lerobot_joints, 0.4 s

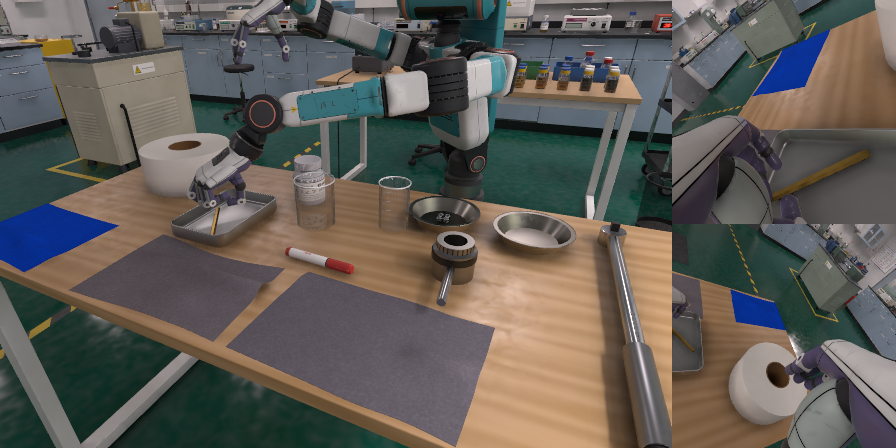R joints 122 17 -75 84 72 -97 64, 617 17 298, 0 0 -100, 100 0 0, 93, tips 15 -10 122, 21 103 119, 4 105 123, -13 105 119, -28 101 98. L joints 109 42 -105 65 84 -45 30, 776 285 47, 4 -7 -100, -100 0 -4, 13, tips 17 -25 104, 17 -70 105, 6 -36 86, -8 -31 78, -18 -32 70. Torso joints 203. Camera 785 1100 419, -26 -84 -47, -95 31 -3
{"right_j1.pos": 122.2, "right_j2.pos": 16.9, "right_j3.pos": -75.3, "right_j4.pos": 84.2, "right_j5.pos": 72.4, "right_j6.pos": -97.5, "right_j7.pos": 64.1, "right_grip.pos": 100, "right_thumb_x.pos": 14.8, "right_thumb_y.pos": -9.7, "right_thumb_z.pos": 122.0, "right_index_x.pos": 21.3, "right_index_y.pos": 103.4, "right_index_z.pos": 119.1, "right_middle_x.pos": 3.9, "right_middle_y.pos": 105.1, "right_middle_z.pos": 122.9, "right_ring_x.pos": -12.6, "right_ring_y.pos": 105.4, "right_ring_z.pos": 119.5, "right_little_x.pos": -28.4, "right_little_y.pos": 101.5, "right_little_z.pos": 98.4, "left_j1.pos": 109.3, "left_j2.pos": 41.8, "left_j3.pos": -105.3, "left_j4.pos": 64.8, "left_j5.pos": 84.3, "left_j6.pos": -45.0, "left_j7.pos": 30.3, "left_grip.pos": 14, "left_thumb_x.pos": 17.2, "left_thumb_y.pos": -25.1, "left_thumb_z.pos": 104.1, "left_index_x.pos": 17.2, "left_index_y.pos": -70.2, "left_index_z.pos": 105.4, "left_middle_x.pos": 6.4, "left_middle_y.pos": -35.8, "left_middle_z.pos": 86.1, "left_ring_x.pos": -8.4, "left_ring_y.pos": -31.2, "left_ring_z.pos": 78.4, "left_little_x.pos": -17.9, "left_little_y.pos": -32.1, "left_little_z.pos": 70.0, "t1.pos": 202.8}

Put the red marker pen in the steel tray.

{"right_j1.pos": 122.2, "right_j2.pos": 16.7, "right_j3.pos": -75.3, "right_j4.pos": 84.1, "right_j5.pos": 72.4, "right_j6.pos": -97.5, "right_j7.pos": 64.1, "right_grip.pos": 100, "right_thumb_x.pos": 14.8, "right_thumb_y.pos": -9.7, "right_thumb_z.pos": 122.0, "right_index_x.pos": 21.3, "right_index_y.pos": 103.4, "right_index_z.pos": 119.1, "right_middle_x.pos": 3.9, "right_middle_y.pos": 105.1, "right_middle_z.pos": 122.9, "right_ring_x.pos": -12.6, "right_ring_y.pos": 105.3, "right_ring_z.pos": 119.5, "right_little_x.pos": -28.4, "right_little_y.pos": 101.5, "right_little_z.pos": 98.4, "left_j1.pos": 115.9, "left_j2.pos": 52.6, "left_j3.pos": -109.8, "left_j4.pos": 77.8, "left_j5.pos": 72.9, "left_j6.pos": -54.3, "left_j7.pos": 50.2, "left_grip.pos": 13, "left_thumb_x.pos": 17.2, "left_thumb_y.pos": -24.7, "left_thumb_z.pos": 103.8, "left_index_x.pos": 16.9, "left_index_y.pos": -69.2, "left_index_z.pos": 105.6, "left_middle_x.pos": 6.4, "left_middle_y.pos": -36.0, "left_middle_z.pos": 86.6, "left_ring_x.pos": -8.5, "left_ring_y.pos": -30.9, "left_ring_z.pos": 77.4, "left_little_x.pos": -17.7, "left_little_y.pos": -32.3, "left_little_z.pos": 70.6, "t1.pos": 202.9}
